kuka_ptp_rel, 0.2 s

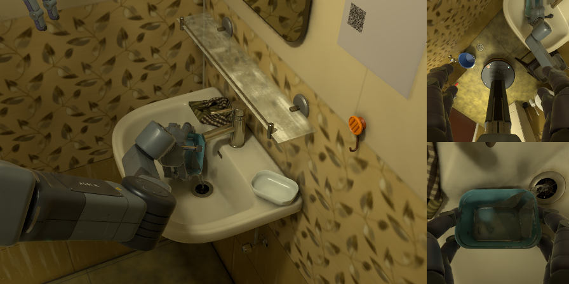R joints 42 28 -76 58 16 -33 -128, 828 -226 818, 65 0 -76, -75 -20 -63, 120, tips 23 -69 176, 22 69 176, -22 67 176, -22 -67 176. L joints 120 32 -98 90 -65 98 -32, 535 17 1397, 0 0 -100, 0 -100 0, 151, tips 22 88 176, 22 -88 176, -22 -88 176, -22 88 176. Torso joints 829. Camera -205 -673 1905, 70 24 -68, 34 -94 2

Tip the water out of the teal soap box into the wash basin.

R: PTP_REL {A1 -0.74, A2 0.41, A3 0.99, A4 0.23, A5 -1.25, A6 0.95, A7 1.95}
R: GRIP(105.1)
